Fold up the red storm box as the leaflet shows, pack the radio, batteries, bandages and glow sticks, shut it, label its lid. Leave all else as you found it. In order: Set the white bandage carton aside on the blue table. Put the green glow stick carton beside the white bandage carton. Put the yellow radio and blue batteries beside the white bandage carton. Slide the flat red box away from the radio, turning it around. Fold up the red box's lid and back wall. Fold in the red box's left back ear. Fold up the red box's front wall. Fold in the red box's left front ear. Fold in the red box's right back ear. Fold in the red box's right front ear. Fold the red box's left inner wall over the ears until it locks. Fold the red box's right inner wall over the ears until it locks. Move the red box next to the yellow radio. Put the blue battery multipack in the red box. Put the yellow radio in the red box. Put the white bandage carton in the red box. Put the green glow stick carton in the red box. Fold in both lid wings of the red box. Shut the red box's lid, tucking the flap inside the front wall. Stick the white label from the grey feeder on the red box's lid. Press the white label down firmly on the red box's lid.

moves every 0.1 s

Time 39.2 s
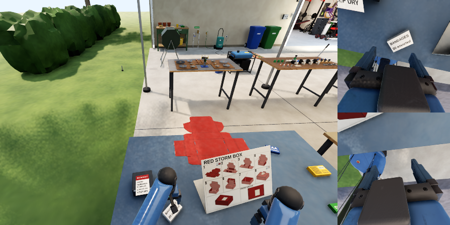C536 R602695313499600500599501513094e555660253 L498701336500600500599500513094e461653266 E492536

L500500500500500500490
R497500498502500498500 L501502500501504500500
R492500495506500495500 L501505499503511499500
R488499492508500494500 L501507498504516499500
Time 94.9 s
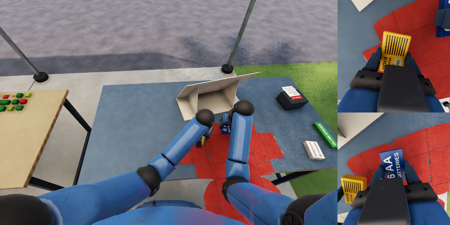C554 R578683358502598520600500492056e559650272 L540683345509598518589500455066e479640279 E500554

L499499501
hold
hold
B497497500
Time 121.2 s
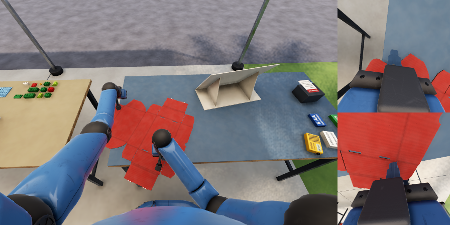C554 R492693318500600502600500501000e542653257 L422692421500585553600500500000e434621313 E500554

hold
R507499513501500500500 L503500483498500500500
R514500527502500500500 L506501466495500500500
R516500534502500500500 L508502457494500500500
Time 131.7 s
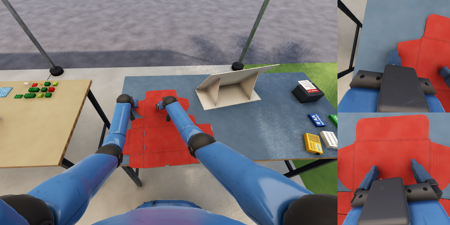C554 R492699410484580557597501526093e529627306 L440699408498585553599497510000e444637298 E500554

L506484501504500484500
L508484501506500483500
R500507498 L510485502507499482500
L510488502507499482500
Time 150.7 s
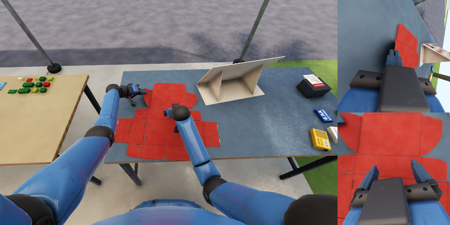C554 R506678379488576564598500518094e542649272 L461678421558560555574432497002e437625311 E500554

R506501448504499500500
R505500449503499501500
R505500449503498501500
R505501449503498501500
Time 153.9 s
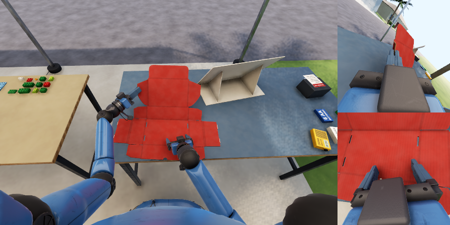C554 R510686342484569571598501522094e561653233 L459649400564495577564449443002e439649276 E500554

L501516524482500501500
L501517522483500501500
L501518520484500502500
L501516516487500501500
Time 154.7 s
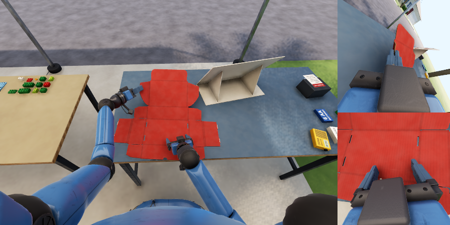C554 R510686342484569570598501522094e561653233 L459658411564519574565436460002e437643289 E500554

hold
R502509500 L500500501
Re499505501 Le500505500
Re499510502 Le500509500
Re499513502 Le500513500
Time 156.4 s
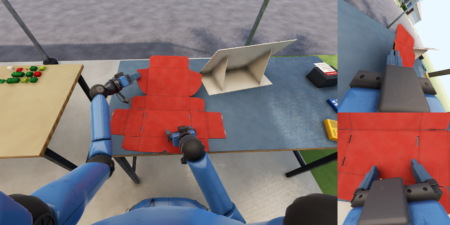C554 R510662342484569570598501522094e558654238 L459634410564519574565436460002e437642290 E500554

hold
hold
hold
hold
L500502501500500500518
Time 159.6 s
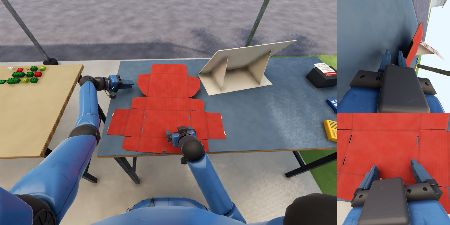C554 R510664342484569571598501522094e558654237 L445657415574548547555417498020e425622311 E500554

Re504482494 Le499480503
Re503481494 Le499477503
Re503481495 L500501501e499476504
Re503482496 Le499476505
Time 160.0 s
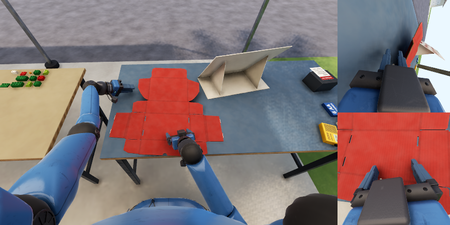C554 R510672342484569571598501522094e559654235 L445665415574548547555416498020e424620313 E500554

R502510499e502484497 Le499478505
Re501488498 Le499481505
R501509500 L500500501e499486504
hold
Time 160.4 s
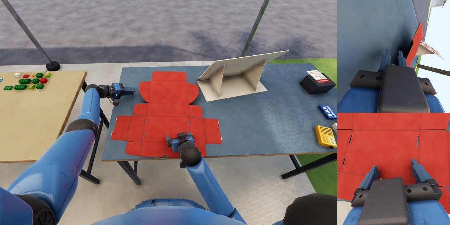C554 R510677342484569570598501522094e560653234 L445671415574548547555417498020e424618315 E500554

hold
hold
hold
L513507502500500504480
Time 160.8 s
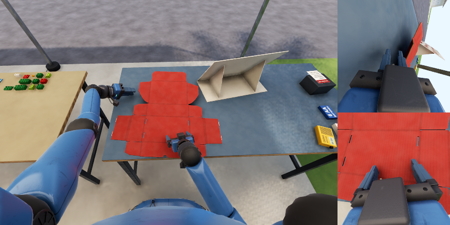C554 R510677342484569570598501522094e560653234 L445671415574548547555417498020e424617315 E500554

L526513503500500507500
L531511501500500506500
L528505500
L526502499
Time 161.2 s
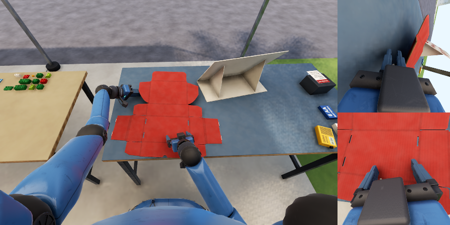C554 R510677342484569570598501522094e560653234 L456675415570553547562421498008e431624311 E500554

L525501499500500500500
L524500499
L522498498500500499500
L513489494500500493500
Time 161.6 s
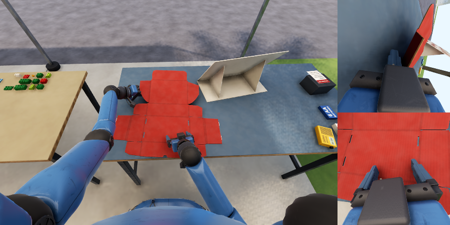C554 R510677342484569570598501522094e560653234 L467674414570553548561421498000e437628309 E500554

L505479489499501486500
L501472489499501483500
L500470491498502483500
L500471489497506485500
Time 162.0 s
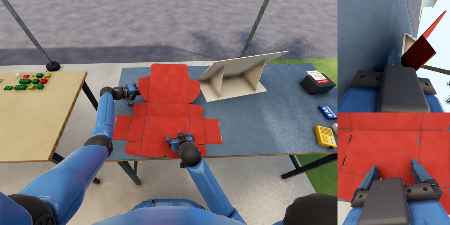C554 R510677342484569570598501522094e560653234 L468663409581536546541409498000e435631305 E500554

L501472485496509487500
L501474480495512490500
R502510499 L502477475496514492500
L501481469496515494500
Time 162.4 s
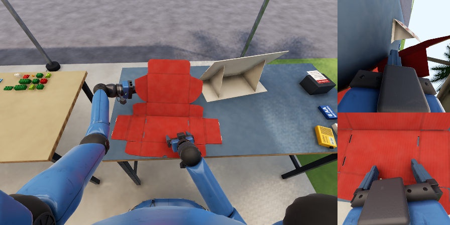C554 R510677342484569570598501522094e560653234 L468652400593525529526403499000e432629306 E500554

L501486464496516497500
L501491460496516499500
L500496457496514501500
L499502455497510503500
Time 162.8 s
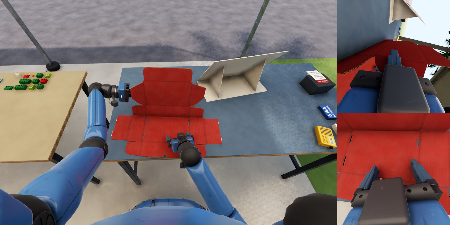C554 R510678342484569571598501522094e560653234 L468647383597524506524403499000e431633302 E500554

L499506454498507504500
L499512454499504505500
L498517456500502506500
L498523459500501507500
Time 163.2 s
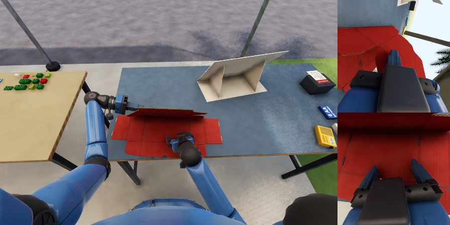C554 R510677342484569571598501522094e560653234 L468651363595532500532405498000e434643286 E500554

L499524468500500506500
L501504497500500500500
L502481528499501495500
L502476546499501493500
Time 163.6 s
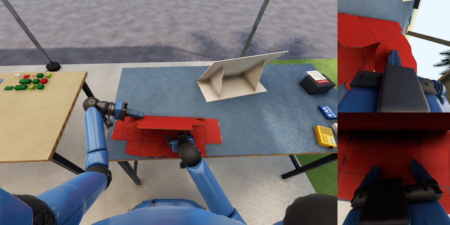C554 R510678342484569571598501522094e560653234 L468652361594533500533406498000e434645285 E500554

L502483550499500492500
L500490549500497494500
L499496545501495497500
L499502539502492498500
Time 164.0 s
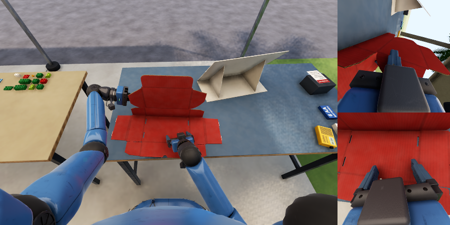C554 R510677342484569571598501522094e560653234 L468647380597524503524403499000e431633302 E500554

L499506534503490499500
L498509530503489500500
L497510527503488501500
L497512524502488502500
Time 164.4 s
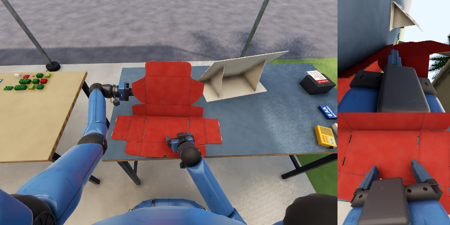C554 R510677342484569571598501522094e560653234 L467650393596523519523403498000e430629306 E500554

L498514522502489502500
L499516522503489504500
L497518520504489507500
L488520512502494511500
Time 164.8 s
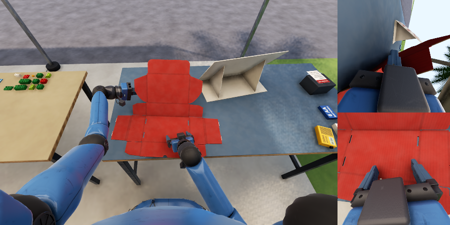C554 R510677342484569571598501522094e560653234 L466657402590527535530405498000e431630305 E500554

L479521503500500515500
L479523495499503518500
L484526490498503518500
L488528487498503518500
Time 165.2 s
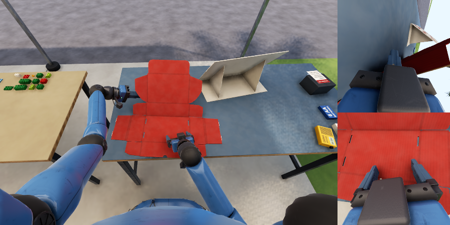C554 R510677342484569571598501522094e560653234 L458667401581549533552415498000e430630305 E500554

L491528485498503517500
L494523488499503514500
L496515492499502509500
L498508496499501504500
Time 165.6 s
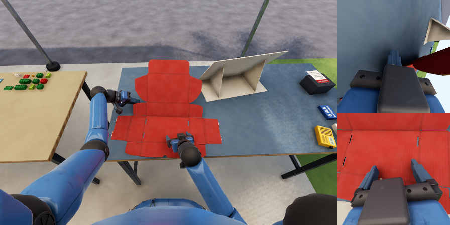C554 R510678342484569571598501522094e560653234 L454676395570565529569427497000e432634301 E500554

hold
hold
hold
hold
L500499488
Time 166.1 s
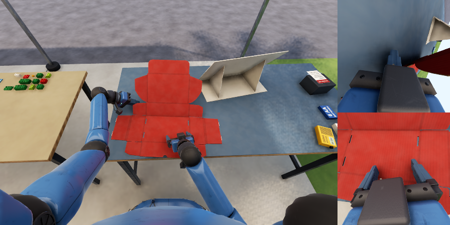C554 R510678342484569571598501522094e560653234 L454676394570566528569428497000e432634301 E500554

L498499475
L497499470500500500500
L497497471501499500500
L500494474503497500500
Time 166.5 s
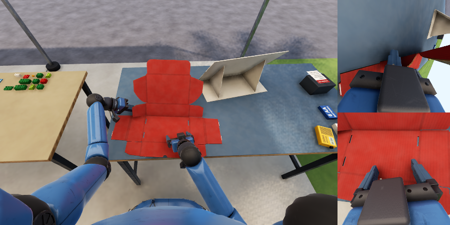C554 R510677342484569571598501522094e560653234 L453675381569566530570428497000e433642289 E500554

L505492476504496501500
L511492478505496504500
L518495481505496507500
L523498485504496508500
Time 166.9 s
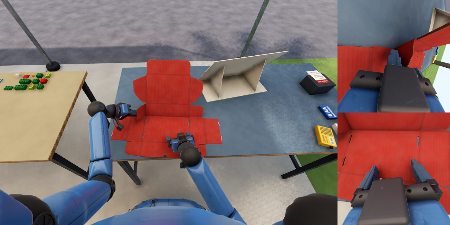C554 R510678342484569571598501522094e560653234 L459672372561568540575434497000e439649274 E500554

L526500490504497508500
L528502496504497508500
L528503501504497509500
L527506505504498509500
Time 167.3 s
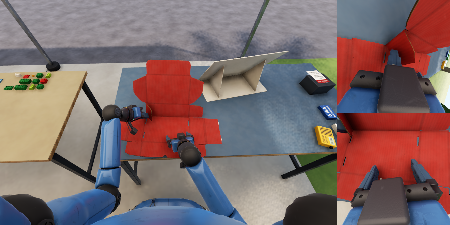C554 R510677342484569571598501522094e560653234 L471672370550573547584445497000e444652267 E500554

L523506506502500507500
L504489495500500501500
L485470483499501496500
L480464475499505496500
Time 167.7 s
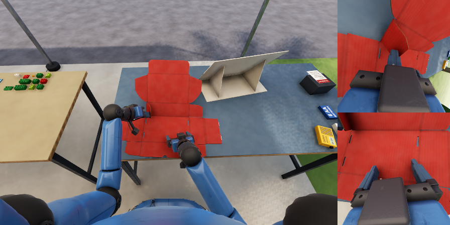C554 R510677342484569571598501522094e560653234 L470665366550573547584446496000e445652265 E500554

R501507499 L485467472499509500500
R502494498497501499500 L494480474500512505500
R502480500496502499500 L501494477501515509500
R498479510491504498500 L503502479502516510500
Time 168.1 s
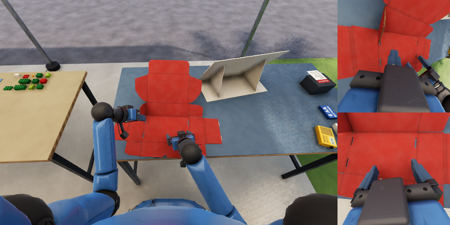C554 R510672341486573567598501520094e559654235 L468658354551577538586454479000e444652263 E500554

R494489520485506498500 L503504480502516510500
R492496526483508498500 L503506481502516510500
R492500526483508498500 L503507481503516511500
R493502526482508499500 L504506482504515511500
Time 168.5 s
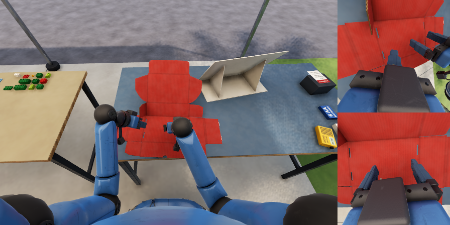C554 R507671352495588548600502508094e547653257 L470660346546583530584469456000e445653260 E500554

R493502525482508499500 L505505482504515510500
R493504524484508498500 L504505481505515510500
R493507522485507498500 L503506482506515511500
R496512514490505499500 L503506482506514511500
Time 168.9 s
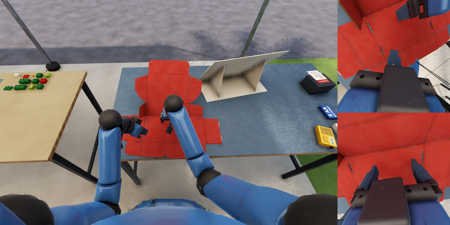C554 R504673363501597526600500497094e537646278 L472663338538588528576487436000e446654255 E500554

R499516505 L503505482506514510500
R500515500 L503505482506514510500
R500512500 L504505482506514511500
R500511500 L504505482506515511500
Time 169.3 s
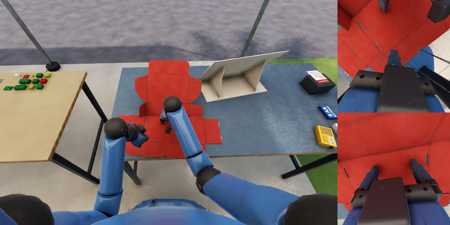C554 R504679364501597525600500496093e536646280 L473665330530591529561505421000e446654248 E500554

R500511500 L503506482505515511500
R500512500 L502506483504514511500
L503506484504514511500
L503506485504514511500
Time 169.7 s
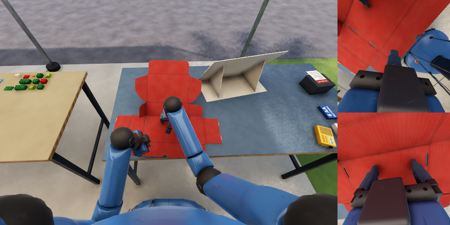C554 R504679364501597525600501496093e536646281 L474667323520593530540520410000e444654241 E500554

L503506484503514511500
L503507484503515511500
L503509484502515512500
L502513484499513512500
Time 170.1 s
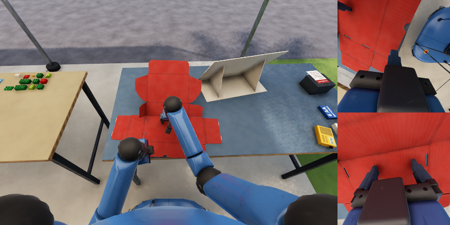C554 R504679364501597525600501496093e536646281 L476671315510595530514529405000e441654235 E500554

L501517485497512511500
L501517490494507509500
L500514495493502506500
L500507499495500503500
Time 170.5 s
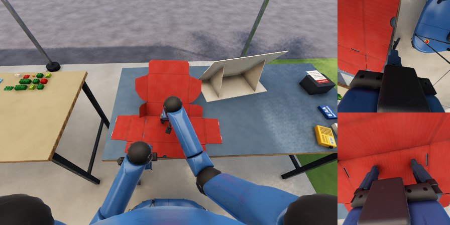C554 R504679364501597525600501496093e536646281 L476677310501598522503522402000e439654235 E500554

hold
L500501502
hold
R500512500
hold
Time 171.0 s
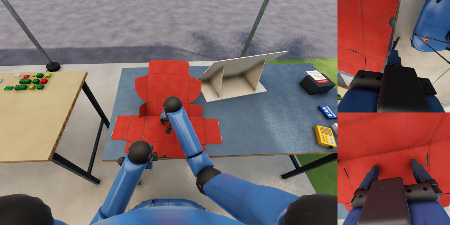C554 R504679364501597525600501496093e536646281 L476677310500598521503521402000e440654235 E500554

Re502498496 L500501502e499496498
R500513500e502494496 Le498492496
Re502492495 Le497488495
Re502490495 Le497487495
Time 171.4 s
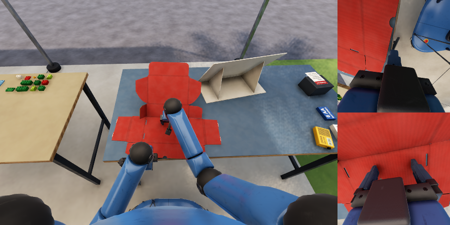C554 R504683364501597525600501496093e536647280 L476681310500598521503521402000e439654234 E500554

Re502488495 Le497484494
Re502486495 L499502502e497482494
Re502484495 Le497480493
Re502483495 Le497479494
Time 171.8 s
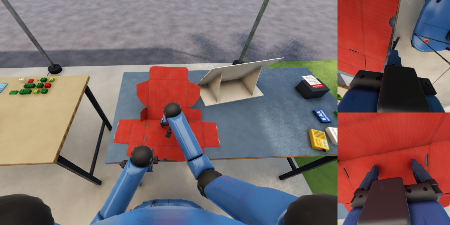C554 R504690364501597525600501496093e537648279 L476689310500598521503521402000e438654232 E500554

Re502482496 Le497479495
Re501482497 Le497479495
Re501481497 Le498479496
Re501481498 Le498479496
